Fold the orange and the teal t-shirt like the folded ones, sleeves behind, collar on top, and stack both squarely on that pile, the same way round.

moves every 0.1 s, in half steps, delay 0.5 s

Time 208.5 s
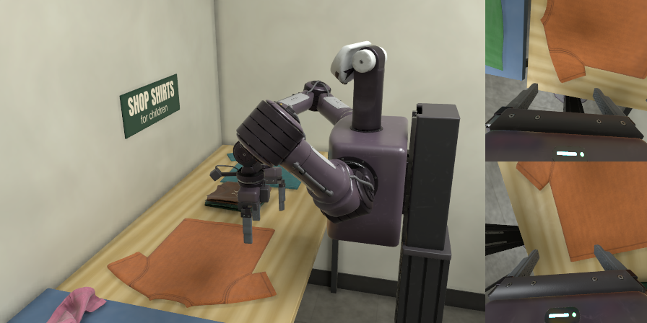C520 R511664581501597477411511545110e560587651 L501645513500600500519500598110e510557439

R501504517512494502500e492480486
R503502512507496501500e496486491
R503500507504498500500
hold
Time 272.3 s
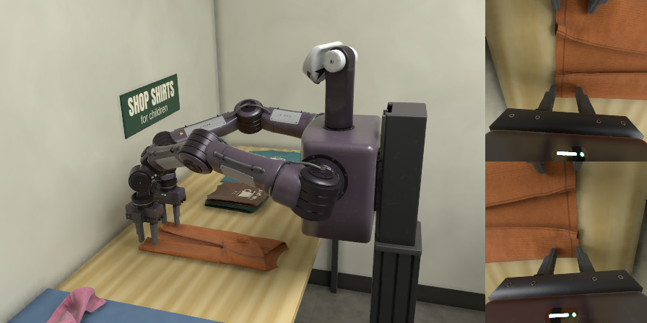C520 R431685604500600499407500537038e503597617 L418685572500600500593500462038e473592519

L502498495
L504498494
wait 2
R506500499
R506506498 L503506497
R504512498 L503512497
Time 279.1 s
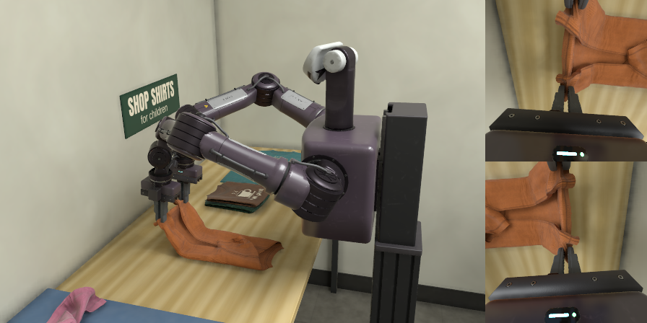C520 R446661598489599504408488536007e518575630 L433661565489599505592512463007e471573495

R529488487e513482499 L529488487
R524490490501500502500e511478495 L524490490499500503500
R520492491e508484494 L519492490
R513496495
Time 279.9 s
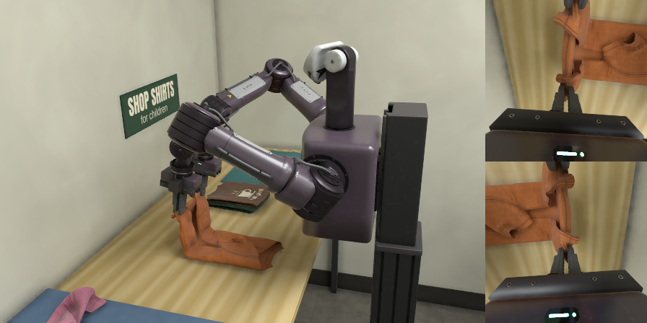C520 R460653593484599506408483536007e527566634 L447654559484599506592517464007e473567484

hold
hold
B499500500
B490500500
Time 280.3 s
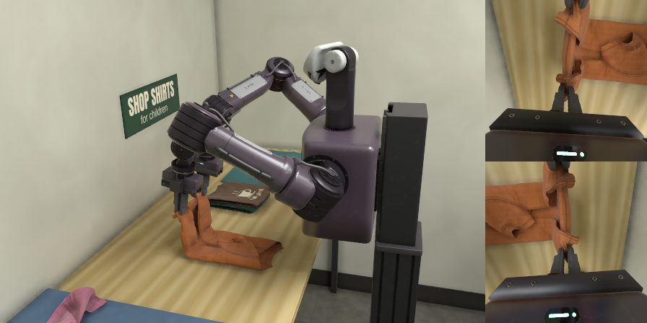C520 R461653592484599505408483536007e528566634 L447654559484599506592517464007e473567484

B475500500
B462500501
B456501501
B459501500
R496502502503500501500 L497502499 B471500500
B488500500
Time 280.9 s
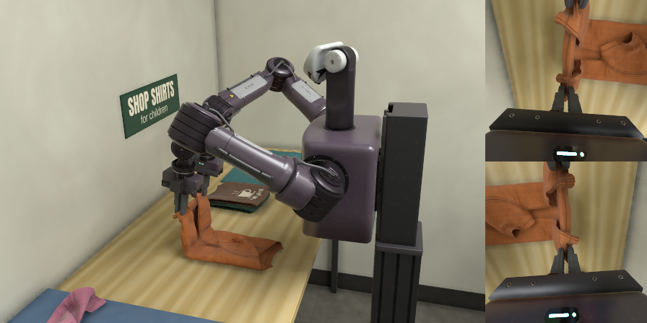C520 R462654592485599505408484536007e532566633 L449654559485599506592516463007e478567483

R489508505499500498500
hold
hold
hold
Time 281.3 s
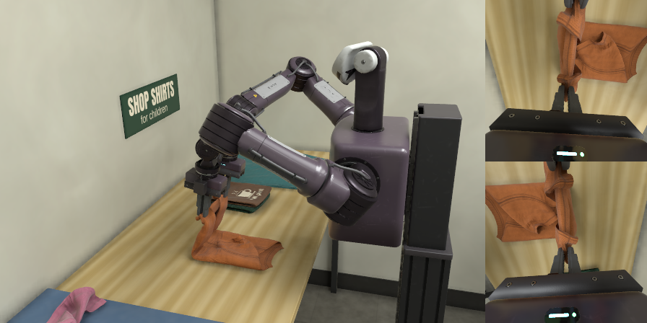C520 R482652585483598506408482536007e548566627 L469652552483598506591518464007e494567477

hold
hold
hold
hold
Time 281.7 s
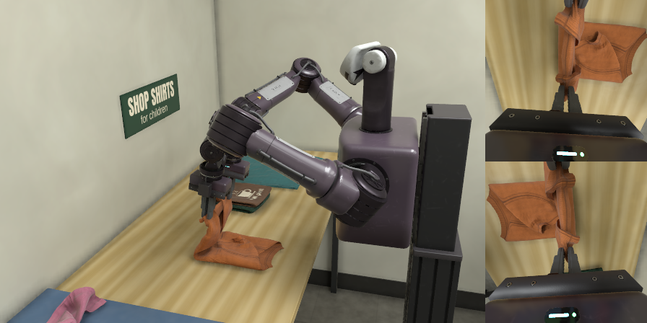C520 R480654586485599506408484536007e548566626 L467655552485599506592516464007e494567477

hold
hold
hold
hold
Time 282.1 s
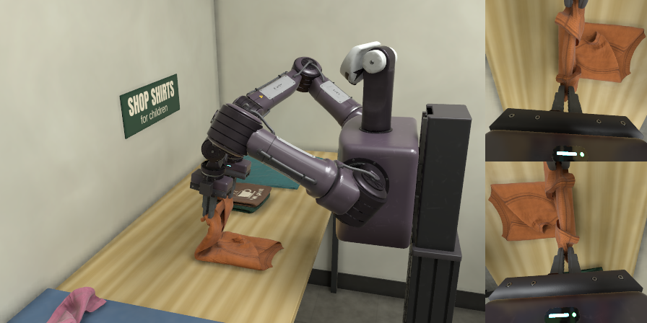C520 R482653585484598506408483536007e548566627 L469653552484599506592517464007e494567477

hold
Le490516502
Le484526498
R503498497 L503498497e484528498
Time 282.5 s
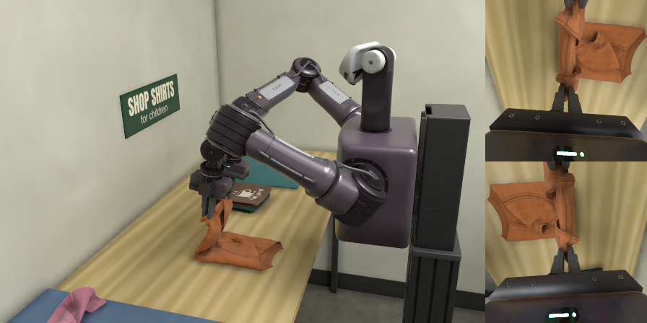C520 R482653585484599506408483536007e548566627 L468654552484599506592517464007e494567477

R511492489501500502500 L510492493501500502500e497506493
R522488480502500504500 L521486489502500504500e512480488
R529492481502500506500 L529490487502500506500e516472487
R530500485502500506500 L531500487503500507500e510484487
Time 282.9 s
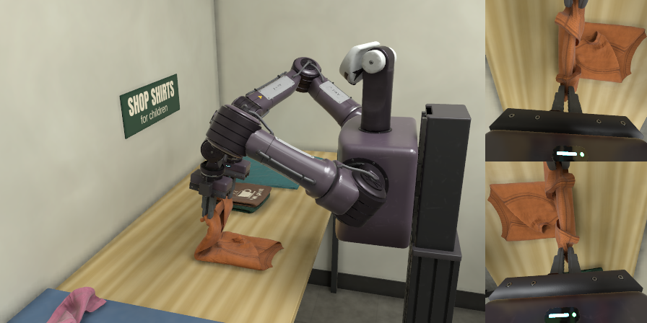C520 R482653585484599506408483536007e548566627 L468654552484599506592517464007e493569476

R531508487503500507500 L531508487503500507500
R535514485503500507500 L533514486503500507500
R537516484504500509500 L538516486503500507500
R539518484504500509500 L539518485504500509500
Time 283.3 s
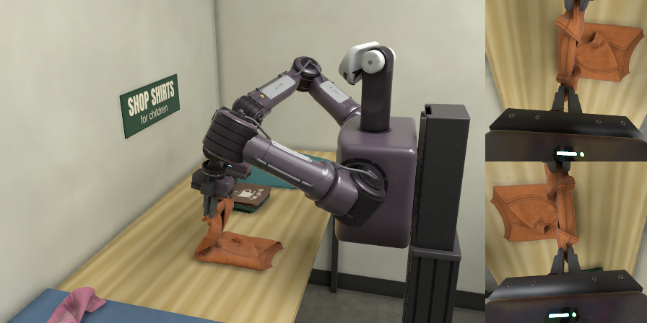C520 R484652582482598507409481536007e550565627 L471652550483598507591519464007e494567473

R539520484504500509500 L539520484504500509500
R537522484504500509500 L537522484504500509500
R535526485504500509500 L535526485504500509500
R533528486504500509500e488500488 L531528487504500509500e497502508
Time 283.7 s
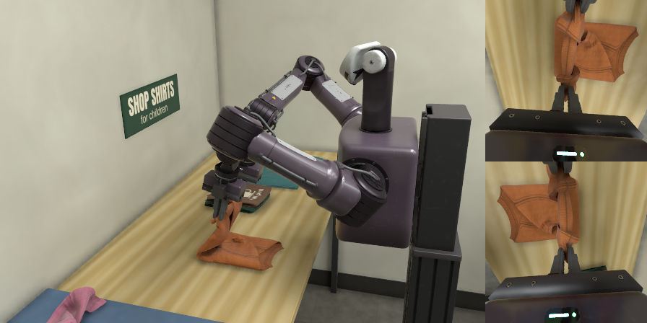C520 R491654579477597509410475536007e551565629 L478654548477597509590525464007e494567470

R529530487504500509500 L530530489504500509500
R528530488504500509500 L528530490504500509500
R526532489504500509500 L526532489504500509500
R522534491504500509500 L522534491504500509500
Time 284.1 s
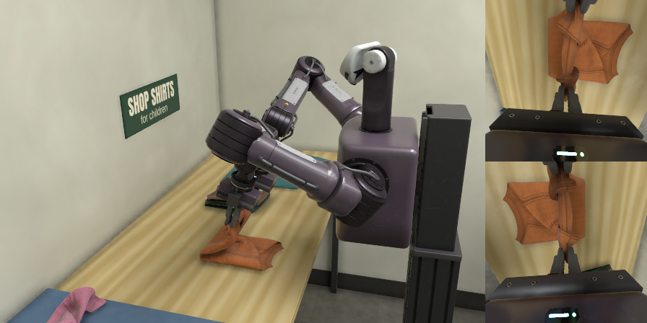C520 R500659576470595512412468535007e550566628 L486659545470595512588532465007e494568469

R518536492504500509500 L518536492504500509500
R517536493504500509500 L517536493505500511500
R513534495504500509500 L513534495504500509500
R511532495504500509500 L511534495503500507500
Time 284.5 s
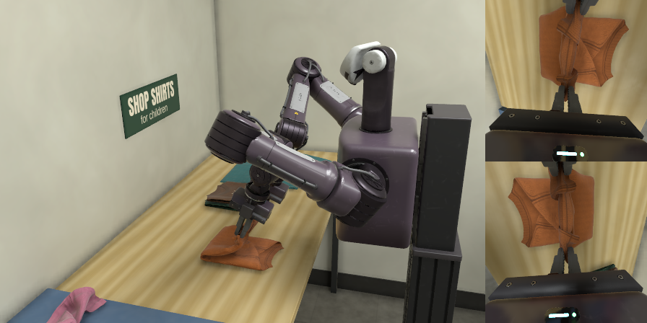C520 R506666574463592515415460534007e546566624 L493666542463592515585539466007e493569473

R507530497504500509500 L507530497503500507500
R506526498503500507500e476514473 L506524499503500507500
R504520498e485510480 L504520498501500506500e490528517
R504516498502500504500 L502516499502500506500e488534507
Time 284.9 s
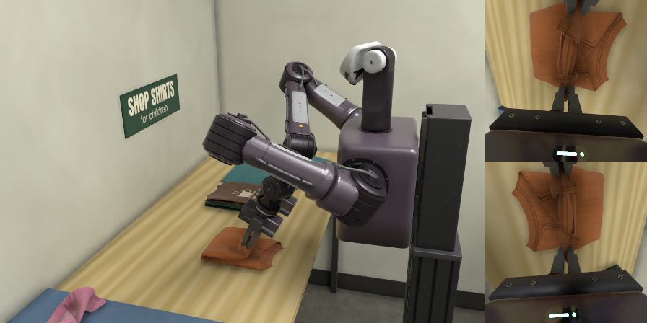C520 R509674572457589517418454533007e538570617 L496674541457588518582547468006e491573480

R502508499 Le492522501
L502502499
hold
hold
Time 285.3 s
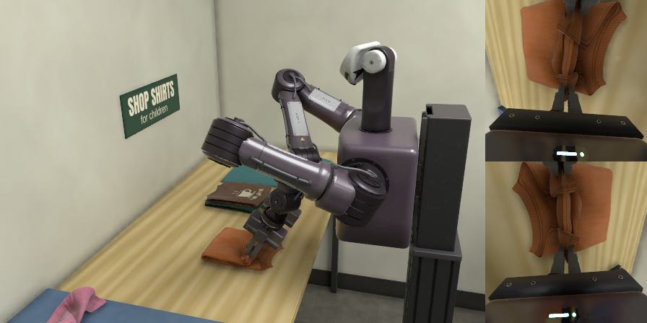C520 R510681572452586519420448532006e533573611 L497681540452586519580552469006e489578486

hold
hold
hold
R500500500 L501500502
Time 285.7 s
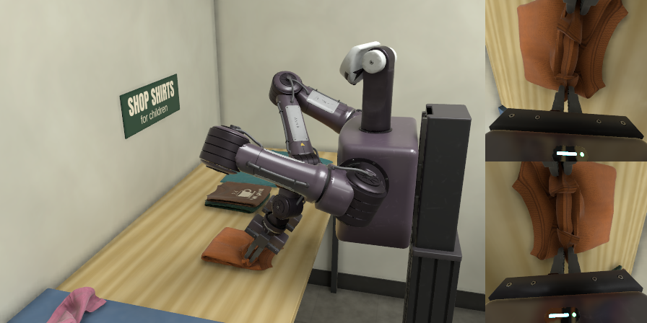C520 R510682572451585520421447531006e531574610 L497683540451585520579553469006e488580487

hold
hold
hold
hold
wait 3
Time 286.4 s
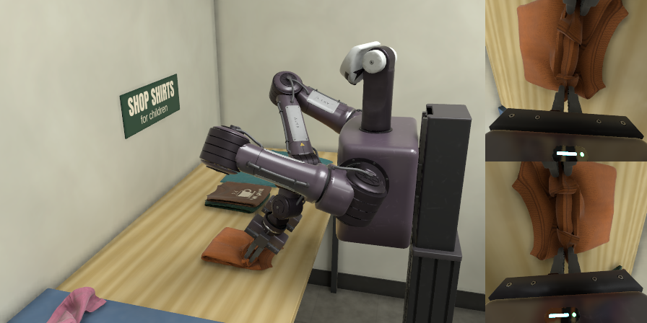C520 R510683572451585520421447531006e532574610 L497683541451585520579553469006e488581487

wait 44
R502500499499500498505 L502500499497500499505
R502500499497500497507 L502500499498500494507
R502500499495500493500 L503500501497500493500
R502500499496500491510 L503500501496500491510
R502500499496500491500 L503500501496500491500
R504500498496500491513 L504500498495500489503
R506502498497500488500 L505502496495500487500
R506502498496500484504 L506502498495500487504
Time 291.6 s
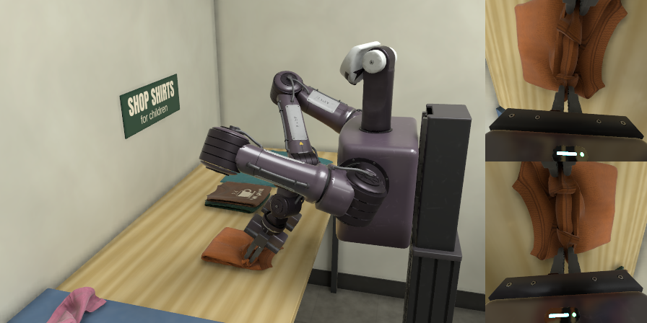C520 R510683572454587518419450533006e533574613 L497683541454587518581550468013e488581485

R506500498493498483500 L506502498494500485500
R507500497491498484504 L507502497493500483505
R507502497493500483500 L507500497492500482500
R507502497493500483500 L509500496493500483500
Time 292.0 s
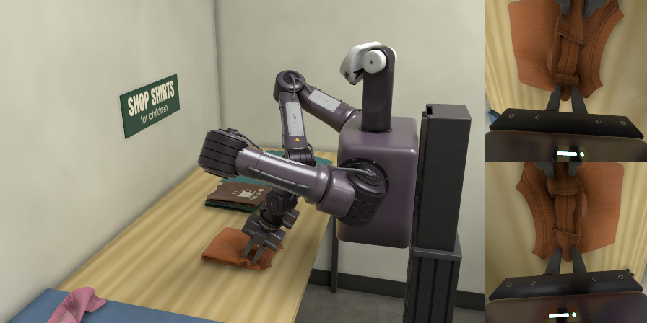C520 R511683572461591516416458534020e535575618 L498683540461591515585541466019e487581480

R511502495495500487500 L511502495495500487500
R513502495497502493500 L513502495496500491500
R515500494498500494500 L515502494498500494500
R518500492497500493500 L517502493498500494500
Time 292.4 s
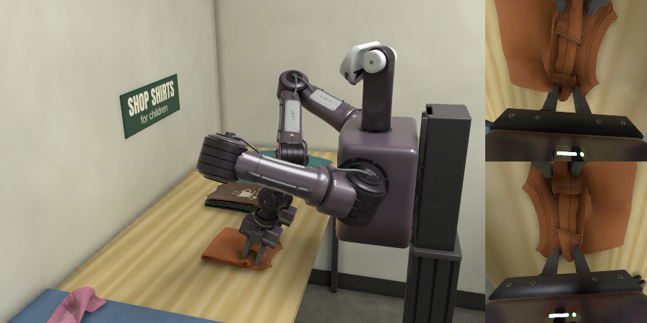C520 R512684571473596510411471535028e539576624 L499684540473596510589529464028e487582476

R520502491497500493500 L520502491497500493500
R522502491498500494500 L522502491497500493500e500500500
R524502490498500494500 L524502490498500494500e500498500
R525502492498500494500 L524500490498500494500
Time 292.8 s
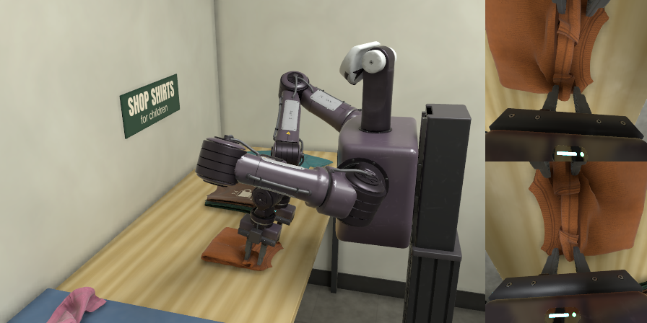C520 R514684570480598507409479536028e540577626 L501684539481598507591521464028e487583475

R522502491497500493500e501496497 L524500490497500493500
R522500491497500493500e501496497 L522502491497500493500
R520500491498500494500e499506503 L520502491498500494500
R520502491498500494500e498506501 L521500493498500494500
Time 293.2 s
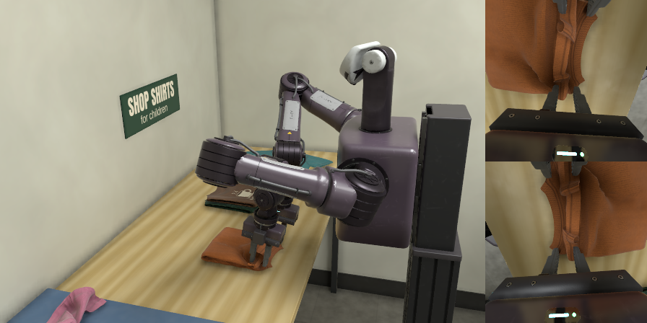C520 R519685568485599505408485537028e539578626 L506685537486599505592515463028e486583475

R518500492497500493500e500504500 L519500494497500493500
R516500496497500493504e502506504 L515500494497500493503
R509500496498500494500e501506506 L509500496498500494500
R507498497498500496507 L507498497498500496507
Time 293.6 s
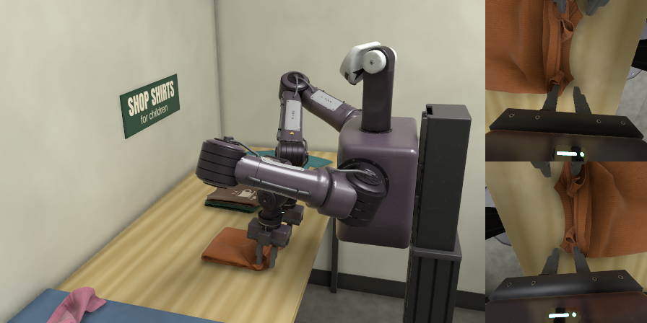C520 R523685566490599503408490537028e539578626 L510685535491600503592510463028e486584475

R506494498498500496500 L506494498498500496500
R506490498499500498507 L506490498499500498503
R506488498499500498500 L504488498499500498500
R506486498 L504486498
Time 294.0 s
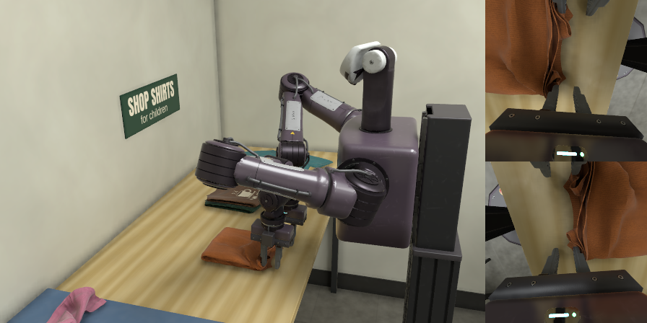C520 R526686565495600501407495537028e540578626 L513686534496600501593504463031e486584475

R504484498 L504484498
R504482498499500498505 L504484498499500498505
R502484499 L504484498
R502486499 L502484499
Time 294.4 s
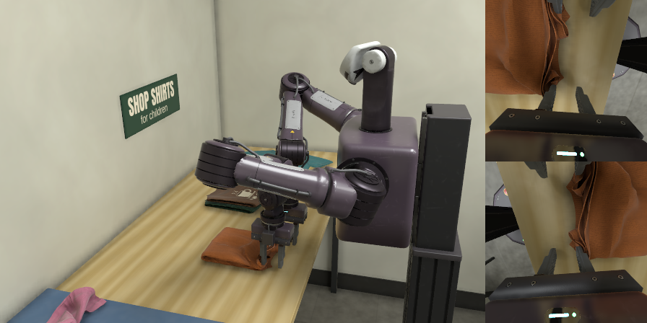C520 R527684565498600500407498537038e540578627 L514684534498600500593502463038e486584474

R502486499 L502486499
R502488499499500498500 L502488499
R502490499 L502490499499500498500
R502492499502500499503 L502492499499500498503
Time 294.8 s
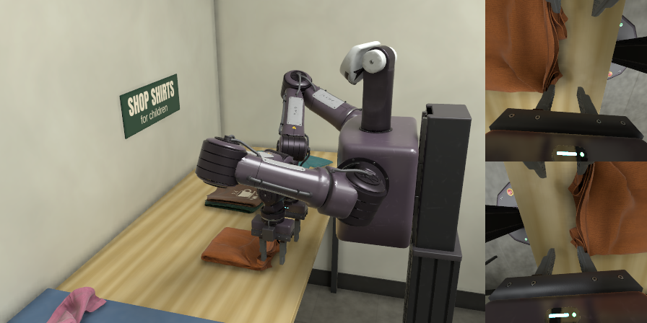C520 R527680565499600500407499537043e542576628 L514681534499600500593501463043e487582473

hold
R502498499500500500500 L502498499
hold
hold
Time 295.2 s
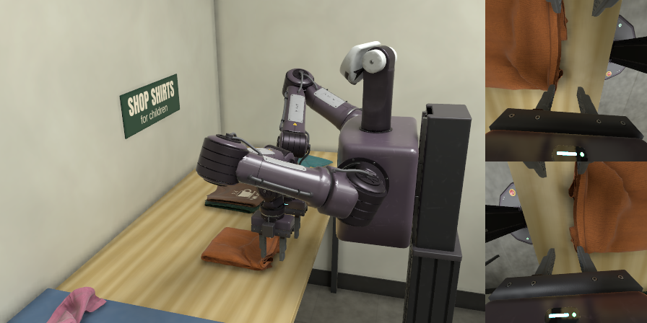C520 R528678565500600499407500537043e544575629 L514678534500600499593500463043e487581472

hold
hold
hold
R494500502 L496500502
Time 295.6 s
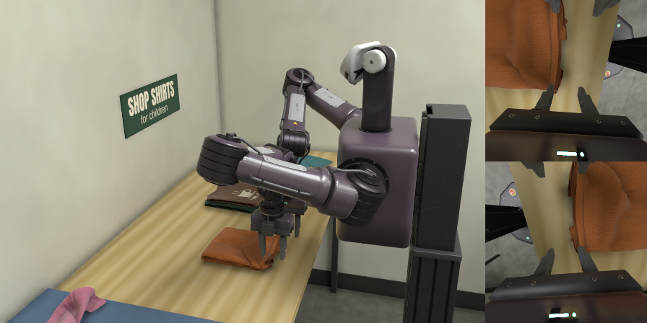C520 R528677565500600500407500537046e544575629 L514677534500600499593500463046e487581472

R487500505 L488500507
R480500509 L481500512
R476502510500500500503 L477502512502500499503
R476504510 L477504512
R477504508 L479504511e502498504
R479506507e498500494 L482506510
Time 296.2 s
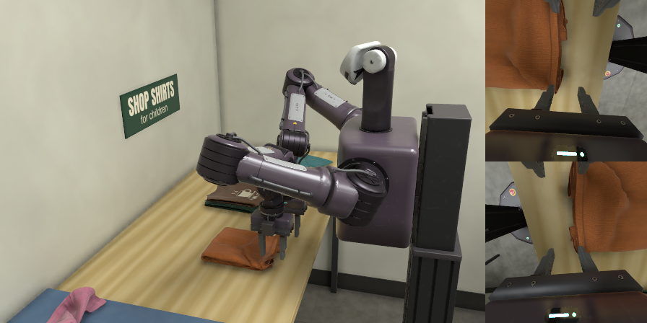C520 R526677565500600500407500537046e544575629 L514678534500600499593500463046e487581472

R483508507 L485508506
R487514505 L489514505
R491520504 L491520504
R493520503 L493520503
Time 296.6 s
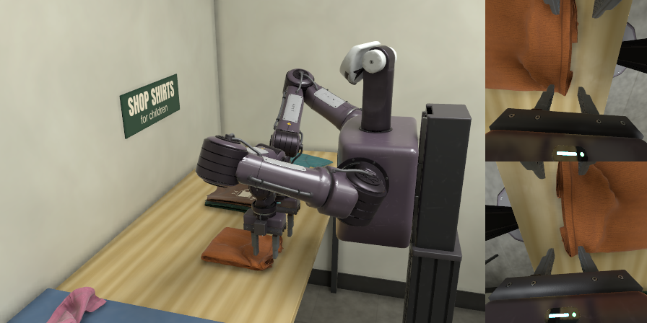C520 R521678567500600500407500537047e544576630 L508678537500600500593500463046e487581472

R496516502 L496516502
R500508500
hold
hold
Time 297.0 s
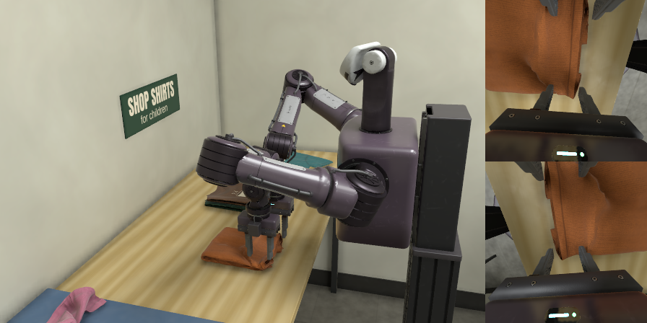C520 R517681569500600500407500537049e542577629 L505681539500600500593500463049e487583474

hold
hold
hold
R502500499 L502502499
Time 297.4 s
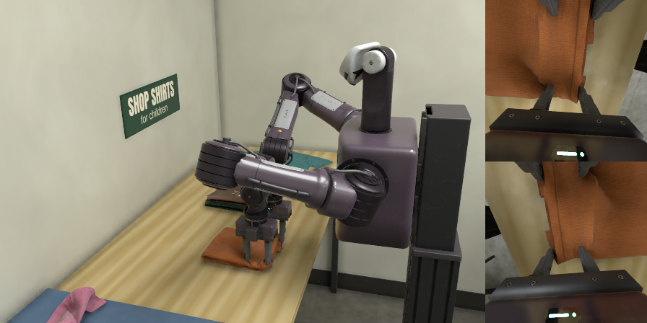C520 R516684569500600500407500537049e542578629 L504684539500600500593500463049e486584474

R502506499 L502508499
R502512499 L502512499
R502514499 L500514500
R501512497 L502512499
R501508497 L502508499
R502506499 L502506499
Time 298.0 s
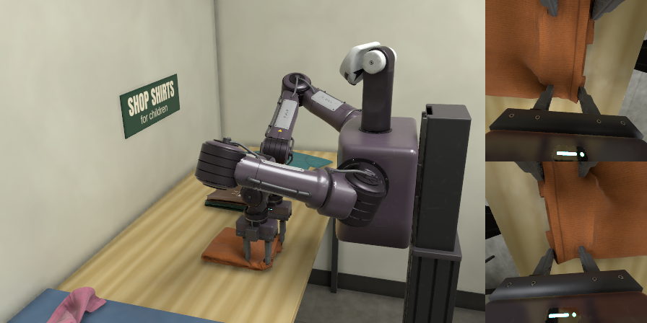C520 R516684569500600500407500537049e541579629 L504684539500600500593500463049e486585474

R502506499 L502506499
hold
R502506499
hold
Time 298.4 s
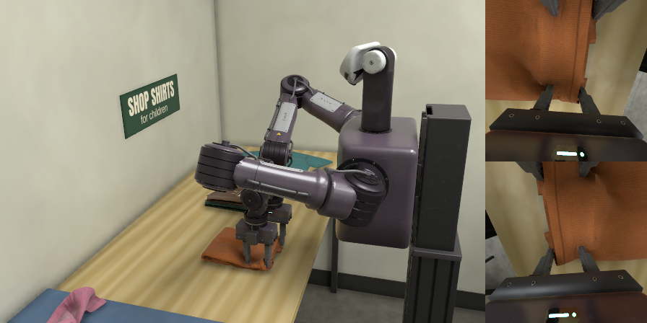C520 R516687569500600500407500537049e540580628 L504687539500600500593500463049e486586475

L502504499
R502504499499500498490 L502504499500500500490
R502504499499500498490 L504504498500500500490
R502506499499500498490 L504504498499500498490
hold
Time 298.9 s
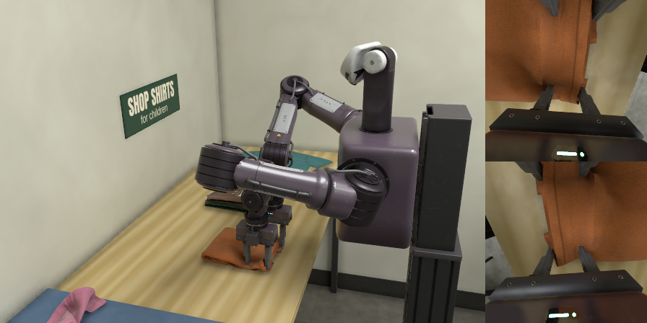C520 R516688569499600500407499537049e540581628 L504688539500600500593501463049e486586475

R504504498499500498497
R506504498 L506504498499500498497
R506506498
hold
hold
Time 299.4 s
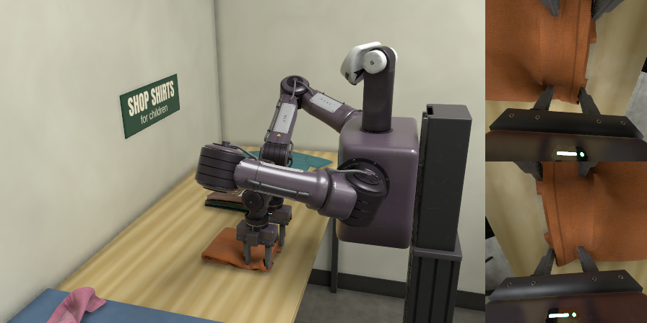C520 R516688569499600500407499537040e540581628 L503688539499600500593501463042e486586475

hold
R506506498498500496490 L504506498499500498490
R506506498498500496490 L504504498499500498490
R506506498499500498496 L505504496499500498497
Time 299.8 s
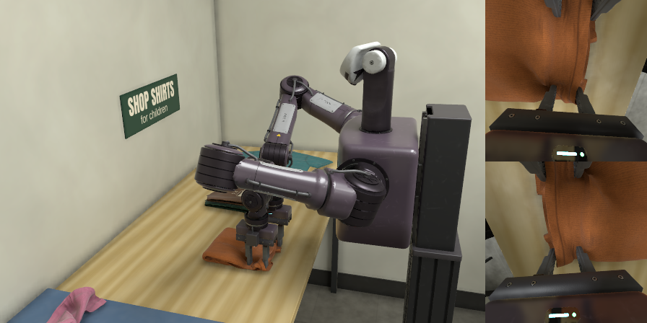C520 R516688569498600500407498537038e540581628 L503688539499600501593501463037e486586475

hold
hold
hold
hold
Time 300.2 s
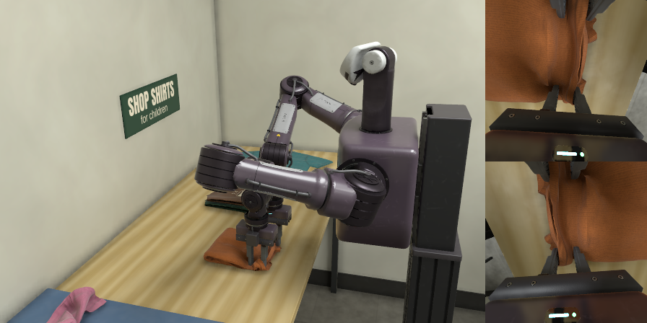C520 R516688569499600500407499537029e540581628 L503688539499600501593501463028e486586475

hold
R506506499501500497490 L506506498499500498490
R506506499501500497490 L506506498499500498490
R506506498498498496491 L503504497499500498491
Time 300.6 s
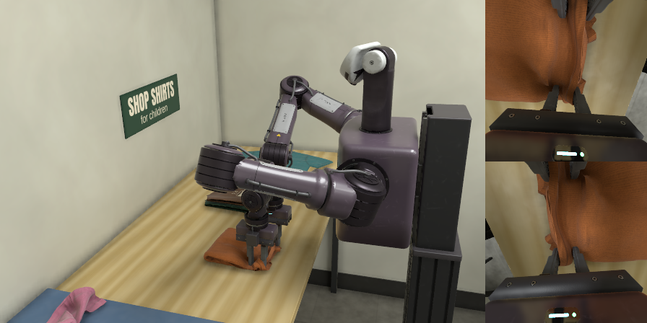C520 R516688569498600500407499537026e540581628 L503688539499600501593501463026e486586475

R506506499498498496491 L503504497499500498491
R504506500499500498491 L506506498499500498491
hold
R504506498499500498495 L503504497499500498494
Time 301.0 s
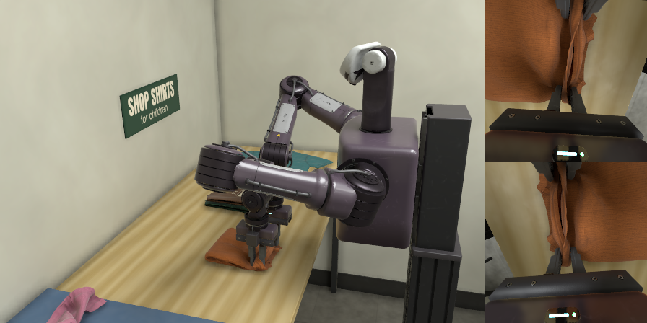C520 R516688569499600501407498537017e540581628 L503688539499600501593501463017e485587475

R504506498499500498495 L501504497499500498495
R504506498499500498495
hold
hold
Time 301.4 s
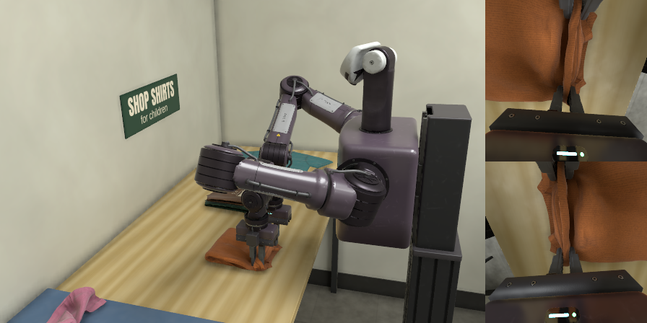C520 R516688569499600500407499537011e540581628 L504688539499600501593501463009e485587475

hold
hold
hold
hold
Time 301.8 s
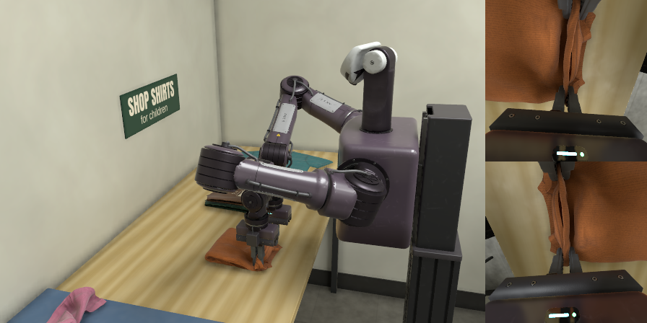C520 R516688569499600500407499537008e540581628 L504688539500600501593500463005e486587475

hold
R504500500 L500500500
R504494500 L499494498498500501500
R502488499 L499488498
R500482500 L500480500
R500478500 L500476500
R500476500 L500476500
R500476500 L498478501
R498478501502500499500 L498478501
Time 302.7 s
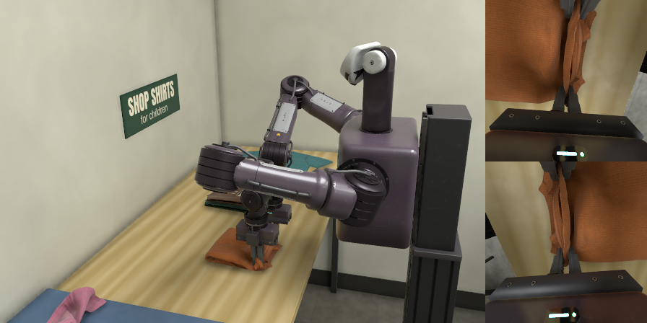C520 R516687569500600500407500537008e541580629 L504687539500600500593500463005e486586475

R498482501 L500482500
R500486500 L500486500
R502492499
hold
